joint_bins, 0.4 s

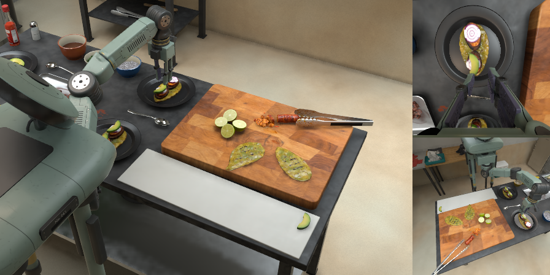R joints -38 109 79 54 80 109 -16, 847 100 112, 1 0 -100, -6 -100 0, 28. Torso joints 534. Base. Camera -512 -810 1228, 67 36 -66, 48 -88 1

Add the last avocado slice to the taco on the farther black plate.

128 130 113 177 115 134 72 60 128 128 128 128
